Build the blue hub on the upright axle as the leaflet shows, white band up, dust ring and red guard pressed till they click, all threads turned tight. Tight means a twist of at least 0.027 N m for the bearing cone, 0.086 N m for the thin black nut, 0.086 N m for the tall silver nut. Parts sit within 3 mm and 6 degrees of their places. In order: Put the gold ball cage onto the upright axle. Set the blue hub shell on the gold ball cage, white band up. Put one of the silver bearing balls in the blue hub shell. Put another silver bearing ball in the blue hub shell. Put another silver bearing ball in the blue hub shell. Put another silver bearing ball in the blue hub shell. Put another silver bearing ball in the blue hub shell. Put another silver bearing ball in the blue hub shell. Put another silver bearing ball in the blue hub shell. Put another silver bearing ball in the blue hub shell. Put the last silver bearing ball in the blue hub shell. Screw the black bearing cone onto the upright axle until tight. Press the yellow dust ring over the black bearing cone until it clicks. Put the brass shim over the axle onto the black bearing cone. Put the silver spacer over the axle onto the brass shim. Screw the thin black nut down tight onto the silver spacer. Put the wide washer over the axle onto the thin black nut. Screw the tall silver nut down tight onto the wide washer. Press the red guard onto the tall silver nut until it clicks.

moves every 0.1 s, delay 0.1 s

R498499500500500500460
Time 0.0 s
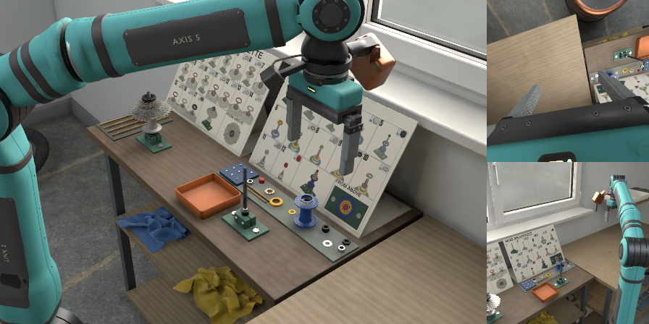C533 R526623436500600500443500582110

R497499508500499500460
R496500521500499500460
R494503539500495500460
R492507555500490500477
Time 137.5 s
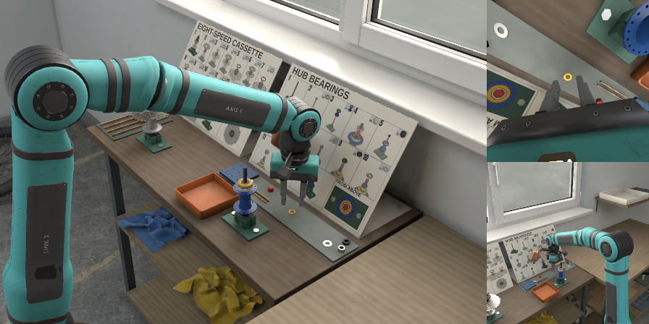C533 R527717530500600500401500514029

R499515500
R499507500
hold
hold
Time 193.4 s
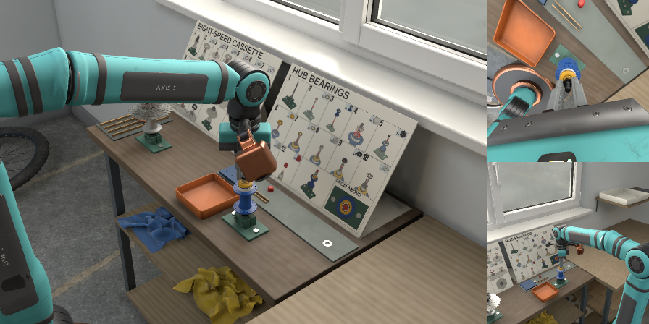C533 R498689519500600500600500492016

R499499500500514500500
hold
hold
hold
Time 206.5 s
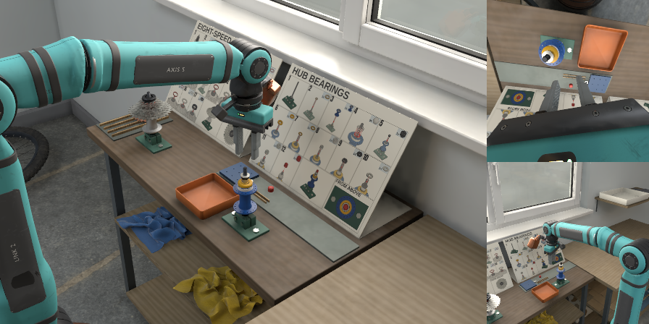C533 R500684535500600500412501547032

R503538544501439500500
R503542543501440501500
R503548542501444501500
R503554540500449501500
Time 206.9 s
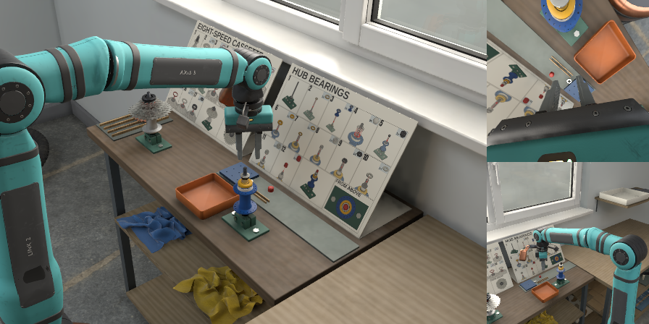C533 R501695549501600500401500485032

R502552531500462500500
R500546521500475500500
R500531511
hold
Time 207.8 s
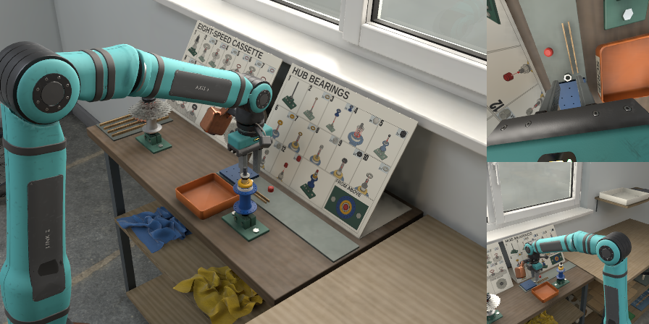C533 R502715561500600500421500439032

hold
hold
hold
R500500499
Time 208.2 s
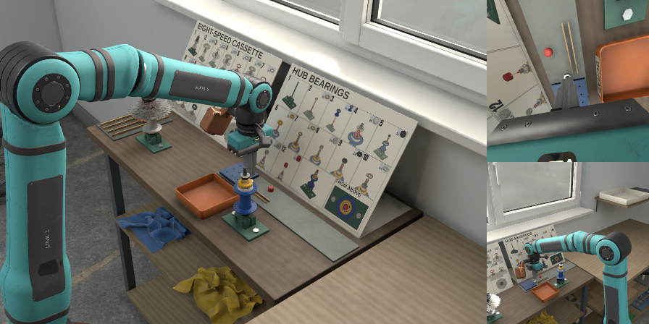C533 R502715561500600500421500439000

R500506500
R500512500
R499516500
R499515500
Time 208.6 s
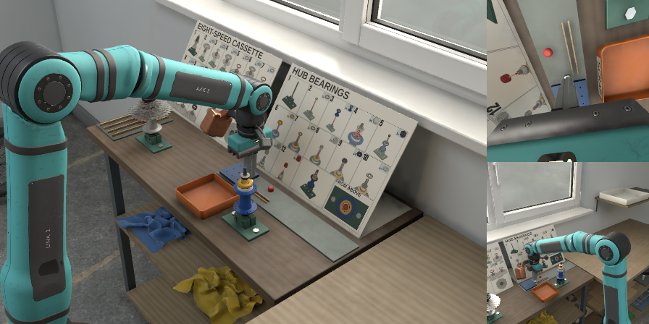C533 R502718561500600499421500439000

hold
hold
R500501499
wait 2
R501500500
R503500500
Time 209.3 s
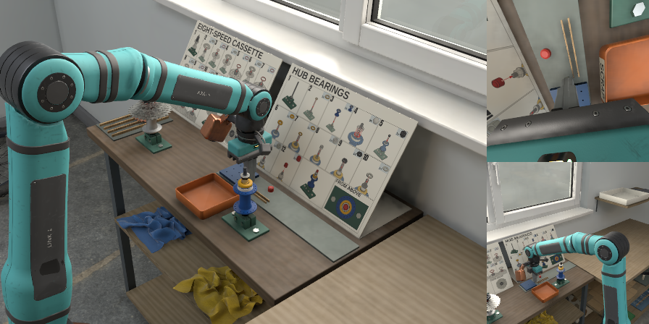C533 R502721561500600500421500439000

R505500500
R506501500
R506501500
R506501500
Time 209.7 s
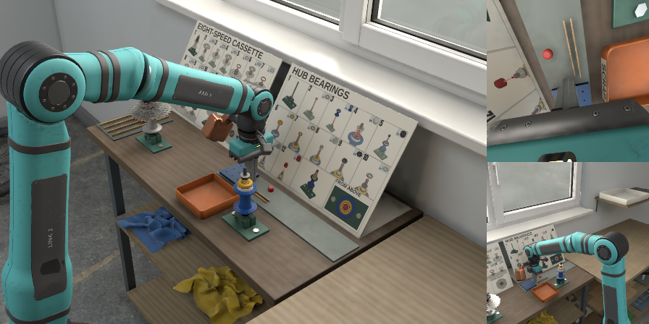C533 R503721561500600500421500439000

R506501500
R506500500
R506501500
R506501500
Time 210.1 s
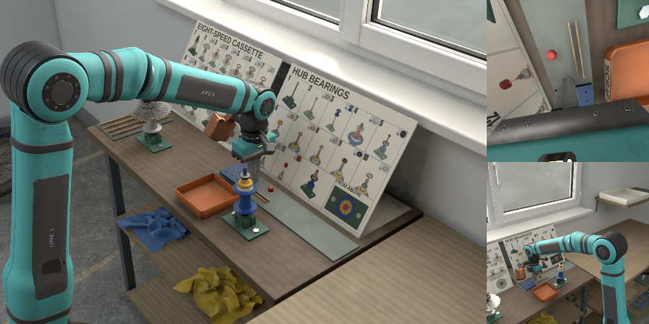C533 R504721562499600500421499439000

R506500500
R506500500
R505500499
hold
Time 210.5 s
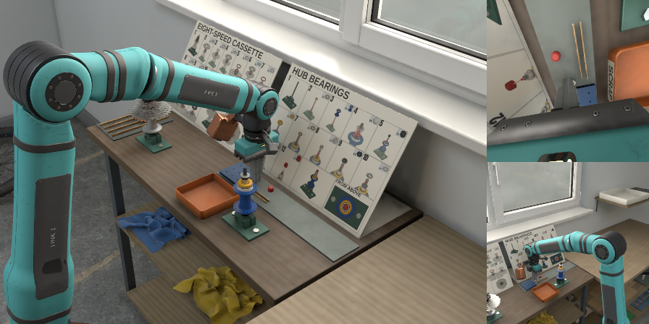C533 R506721562500600500421499439000

R502498499
R501495499
R500491499
R499488499
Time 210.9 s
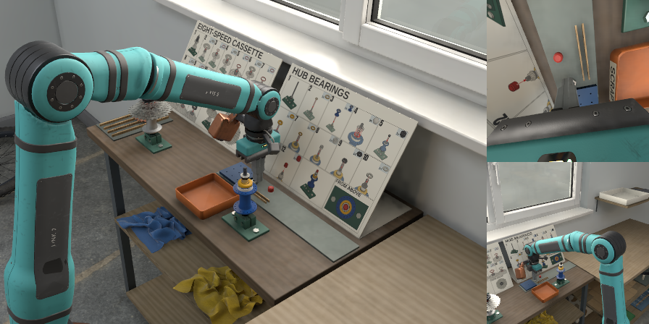C533 R507721562500600500421499439000

R499489499
hold
hold
hold
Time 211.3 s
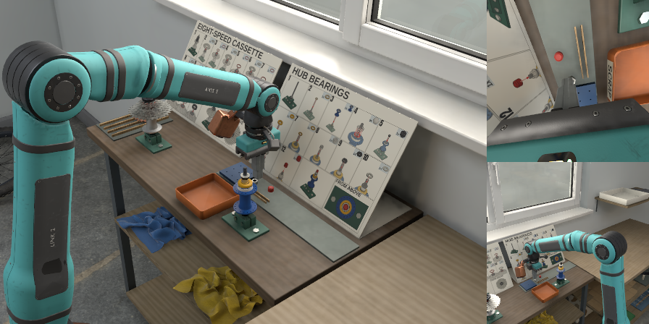C533 R507718562500600500421500439000

hold
R496495499496497505527
R493492498493495510500
R491491498491494512500
R491492498491495511500
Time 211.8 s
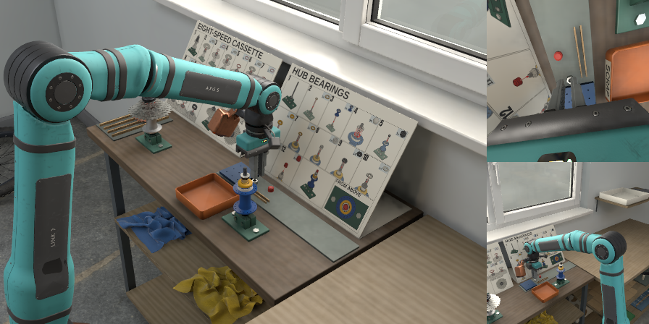C533 R506717562497600497422496438024

R494494499494496507500
R496496499496498504500
hold
hold
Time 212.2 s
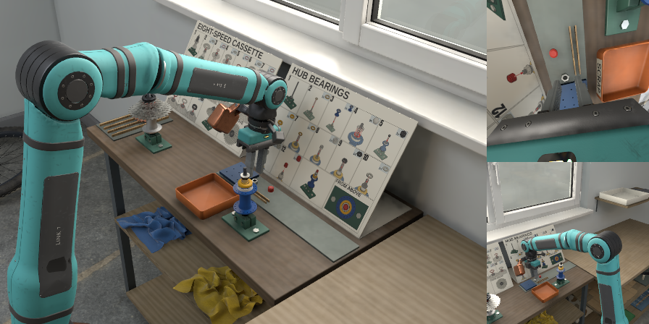C533 R504715561488599489426484435027

hold
hold
R499499499500500500496
hold
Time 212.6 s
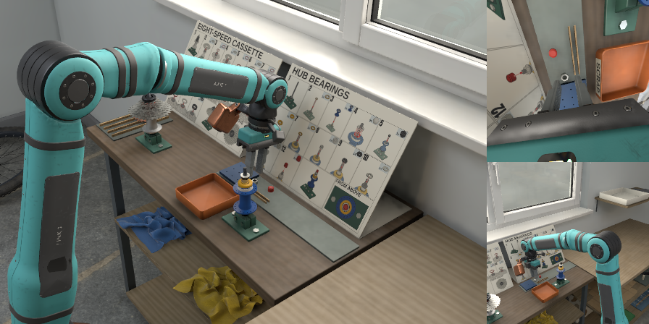C533 R504715561487599489426483435027

R500504500504500496500
R502512500510500489500
R502518500512500486500
R502519500510500489500
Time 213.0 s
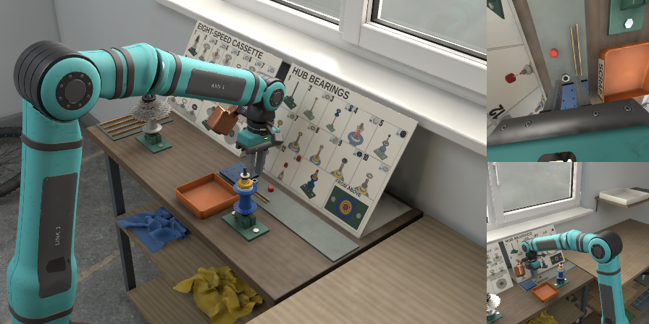C533 R504717562492599493425489434023

R501515500
R501510500503500497500
hold
hold
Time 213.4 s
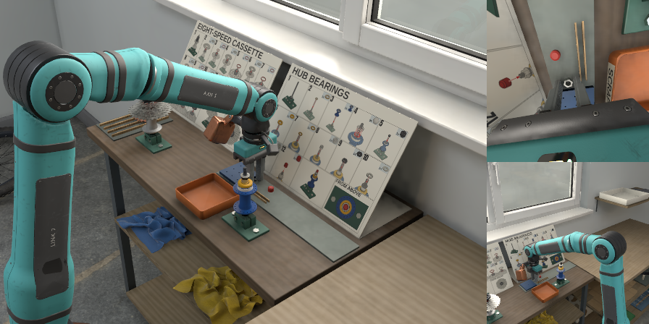C533 R505722562500600499425499434023

hold
hold
R499499500500500500477
hold
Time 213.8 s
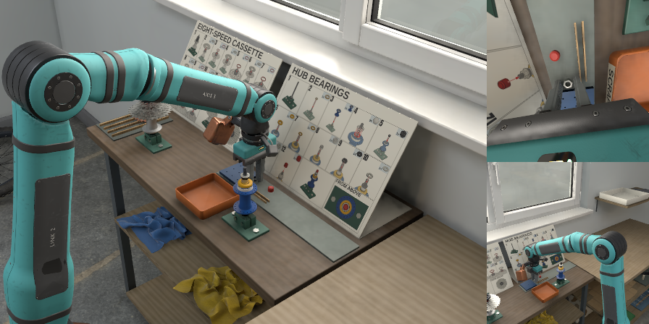C533 R505722562500600500425500434021

hold
R500499499
R500498499
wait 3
R499486498500498500500
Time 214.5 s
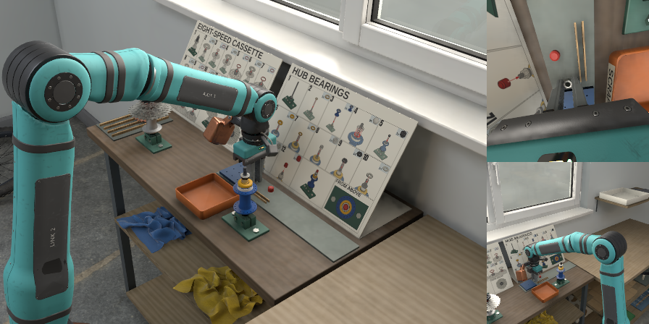C533 R505722562500600500425500434016

R499473497500495500500
R498454491500487500500
R497442485500479500500
R496436476500468500500
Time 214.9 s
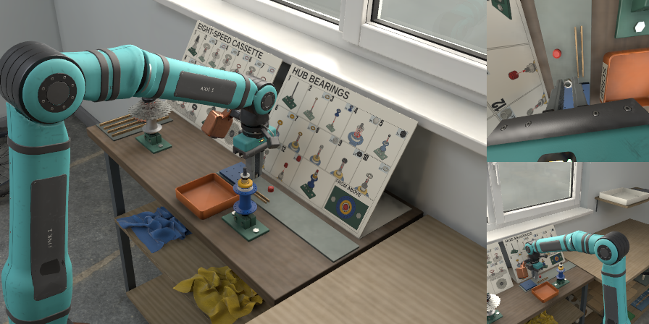C533 R505715561500600500430500429016

R495435467500460500500
R494440458500453500500
R492444451500449500500
R491450445499449500500
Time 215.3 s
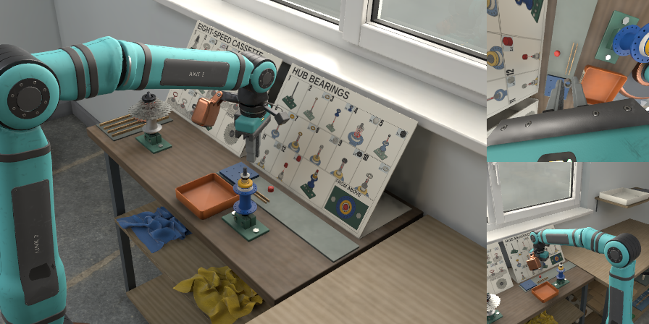C533 R503696551500600501464501407016

R490456440499451500500
R490464436499457500500
R490472435499464500500
R491482442499475500500
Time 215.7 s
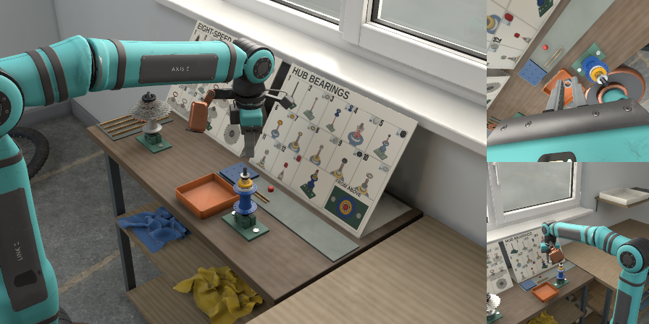C533 R500683534500600501513501401016

R492490452499484499500
R495497468
hold
hold
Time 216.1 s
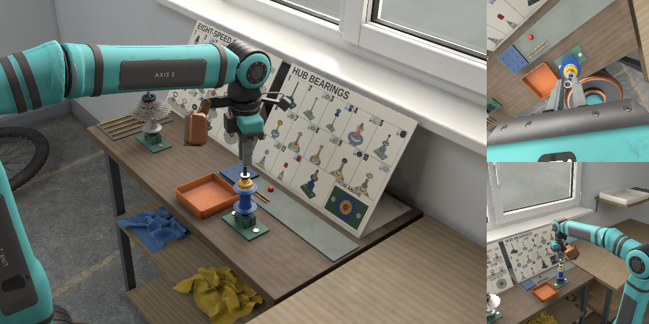C533 R498680520500600501530501405016

hold
R498499499
hold
hold
hold
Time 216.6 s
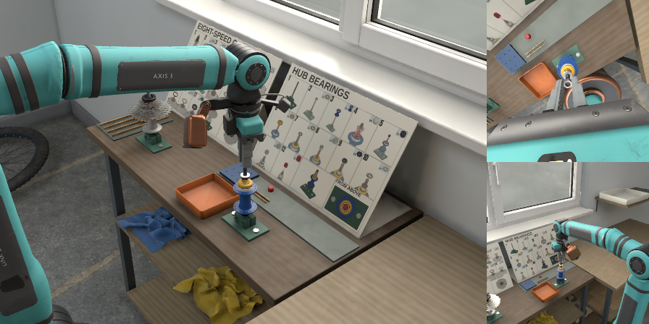C533 R498680519500600500531500405016

R500503500
R500507499
R500512499
R499514499
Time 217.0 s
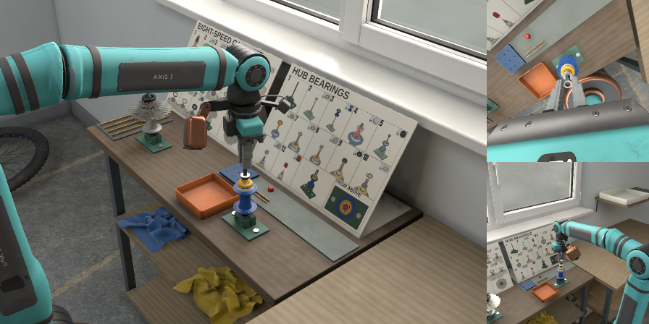C533 R498681519500600500531500405016

R499514500
R499512500
R499508500
hold
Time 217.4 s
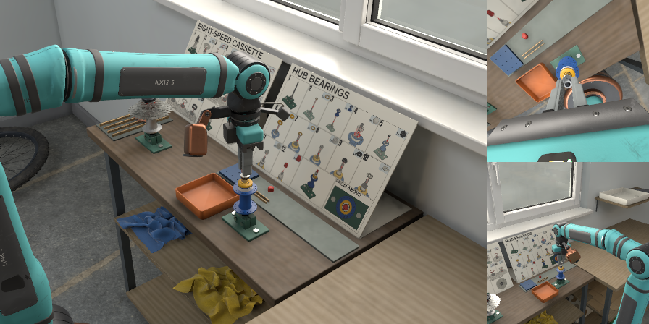C533 R498685519500600500531500405016

hold
hold
R499501499500523500500
R499501499500546500500
R499500499500567500500
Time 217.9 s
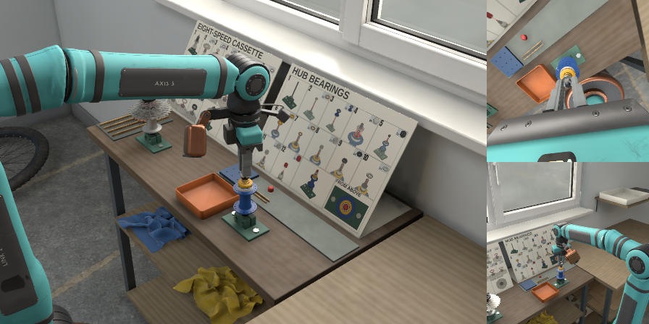C533 R498686519500600500523500403016

R499500499500576500500
R499500499501579500500
R499499499501580500500
R499499499501581500500
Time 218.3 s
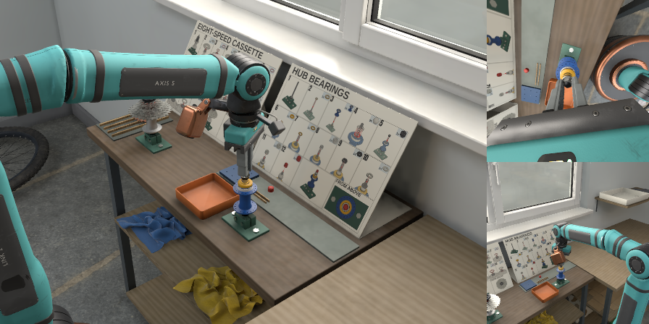C533 R498686519500600500449500414016

R499499499501581500500
R499499499501581500500
R499499499501581500500
R499499499500581500500
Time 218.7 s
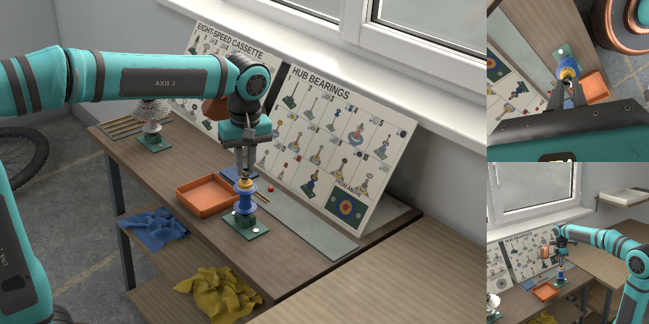C533 R498686519500600500402500480016

R499499499500581500500
R499499499500580500500
R499499499500580500500
R499499499500580500500
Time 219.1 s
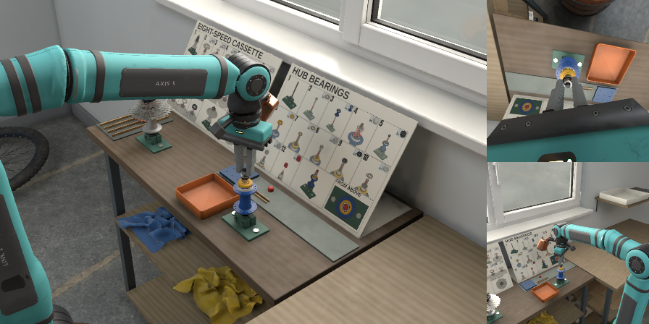C533 R498686519500600500419500559016

R499499499500581500500
R499499499500581500500
R499499499500580500500
R499499499500580500500
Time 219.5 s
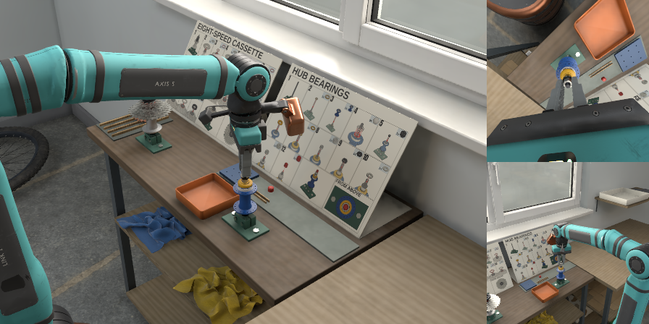C533 R498686519500600500490500599016

R499499499500580500500
R499499499500580500500
R499499499500580500500
R499499499500580501500
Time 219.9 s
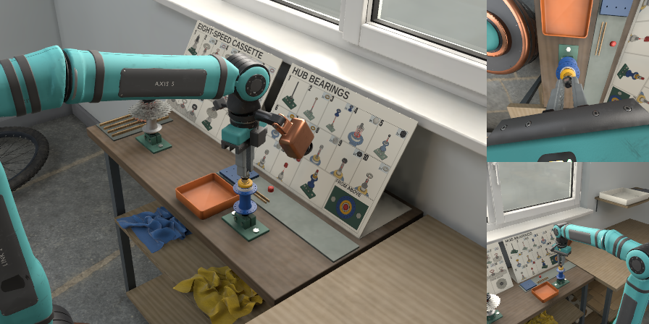C533 R498686519500600500567499575016

R499499499500580501500
R499499499500580501500
R499499499500580501500
R499499499500580501500
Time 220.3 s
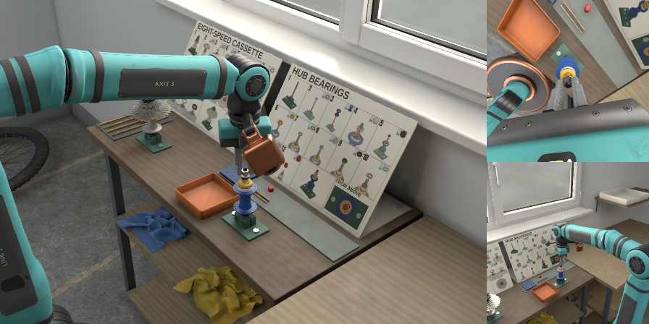C533 R498686519500600500600500501016

R499499499500576501500
R499499499500557501500
hold
R499499499500515501500
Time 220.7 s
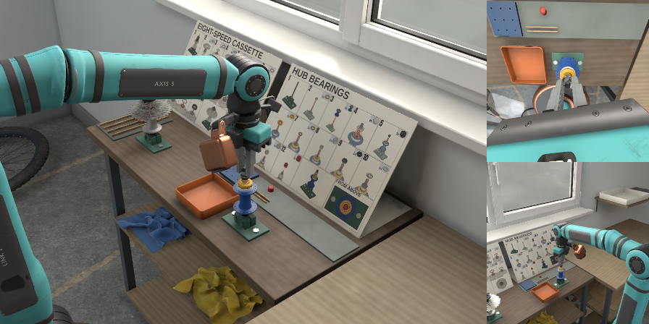C533 R498686519501600500575500434016

hold
hold
hold
hold
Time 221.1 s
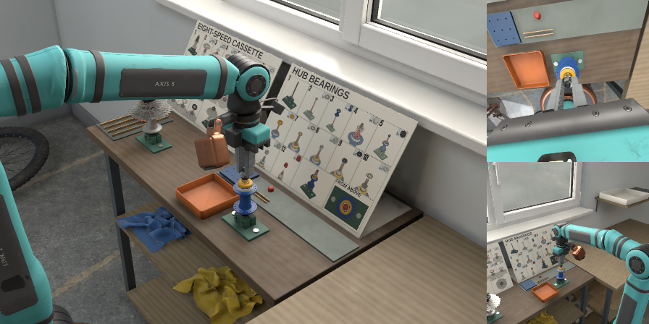C533 R498686519500600500569500428016

R499499499500499500510
R499499499500499500507
R499499500500496500500
R500499500500478500500
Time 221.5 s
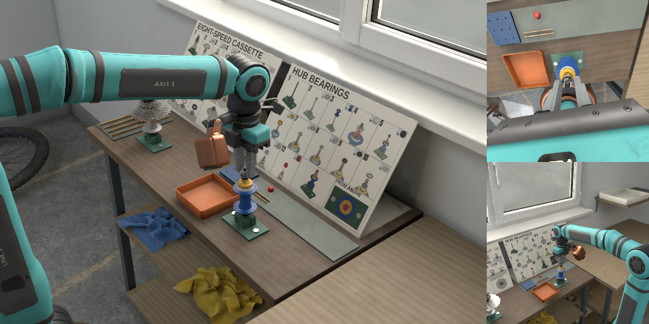C533 R498686519500600500569500428023

R500499500500456500500
R499499500500437500500
R499499500500427500500
R499499500500424500500
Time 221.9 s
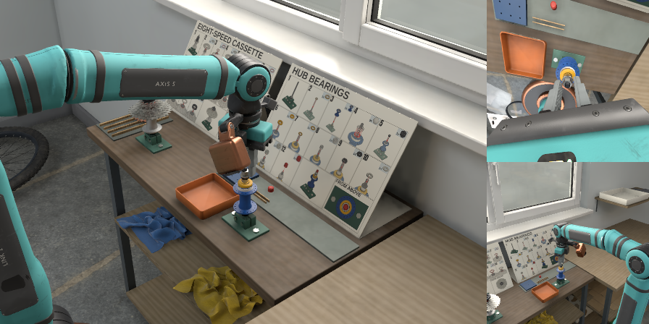C533 R498686519500600500593500463023

R499499499500423499500
R499499499500423499500
R499499499500422499500
R499499500500422499500
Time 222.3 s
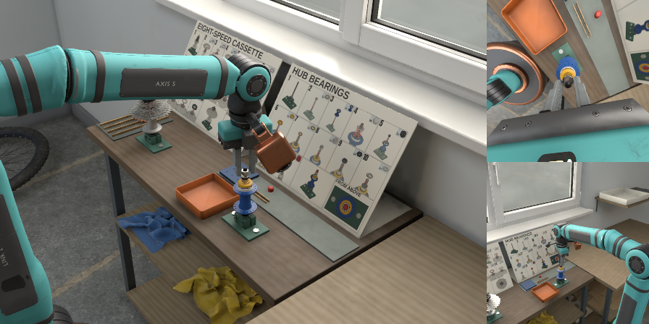C533 R498686519500600500591500540023

R499499500500422500500
R499499500500423500500
R499499499500423500500
R499499499501423500500
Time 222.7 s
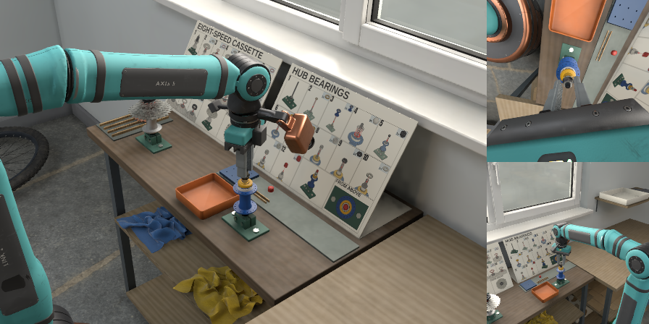C533 R498686519500600500534501594023

R499499499501423500500
R499499499501423500500
R500499500500423500500
R500499500500422500500
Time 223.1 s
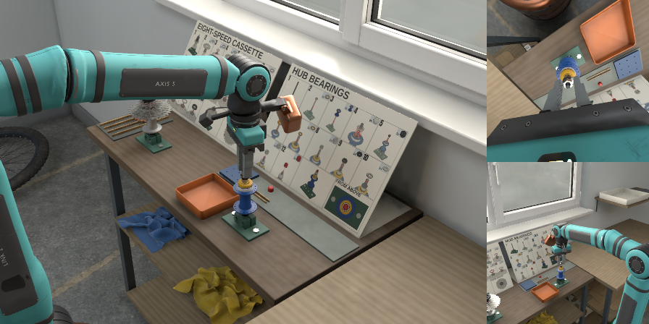C533 R498686519500600500456500590023

R500499500500422500500
R499499499501422500500
R499499499501423500500
R499498499500423500500
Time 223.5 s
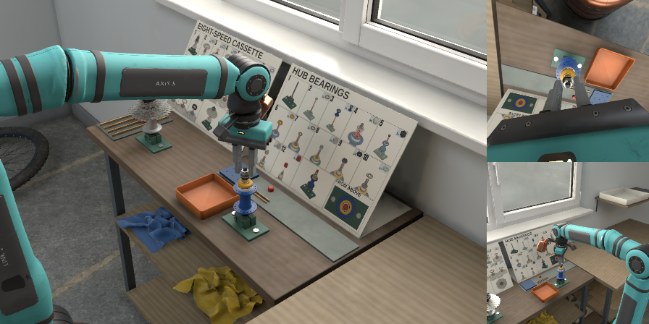C533 R498686519500600500405500530023

R499498500500423500500
R499499500500423500500
R499499500500423500500
R499499499500423500500
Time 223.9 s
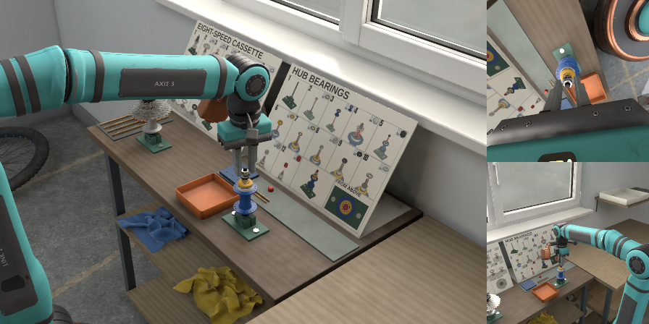C533 R498686519500600500412500452023

R500499499500426500500
R500499499499445500500
R500499500499467500500
R499499500
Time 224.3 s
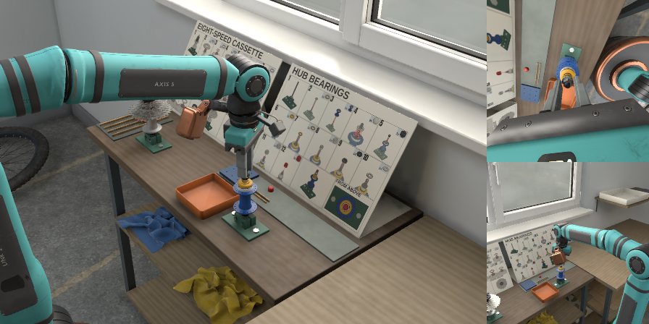C533 R498686519500600500465501406023

hold
hold
hold
R499499499500500500477
hold
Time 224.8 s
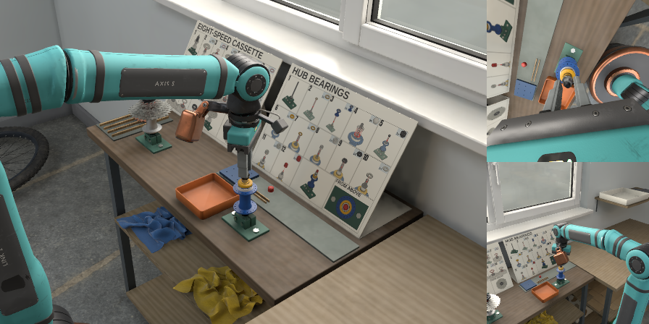C533 R498686519500600500472500404023

hold
hold
R499499499500503500500
R499499499500522500500
R499499499500544500500
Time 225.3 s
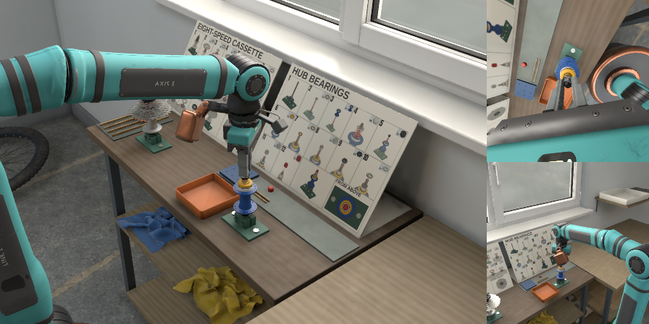C533 R498686519500600500471500404016

R499499499500563500500
R499499499501573500500
R499499499501576500500
R499499499501578500500
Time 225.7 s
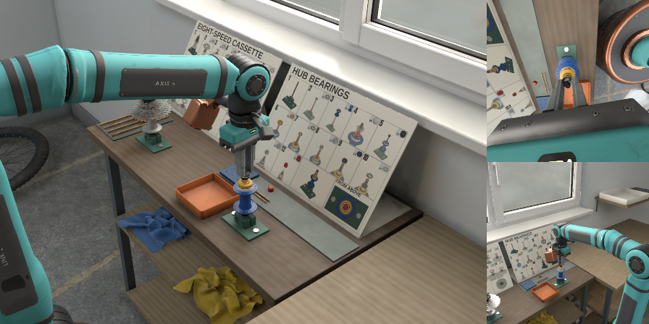C533 R498686519500600500422500438016

R499499499500578500500
R499499499500578500500
R499499499500578500500
R499499499500578500500
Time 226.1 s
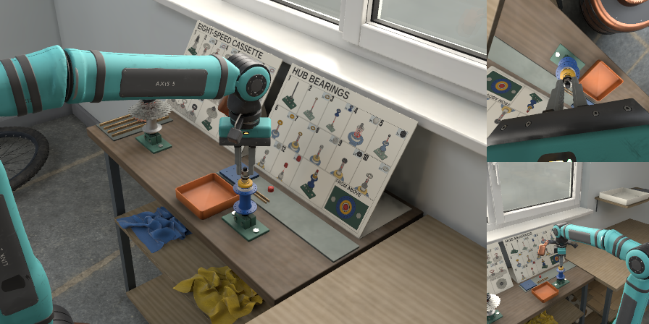C533 R498686519500600500401500513016

R499499499500578500500
R499499499500578500500
R499499499500578500500
R499499499500578500500
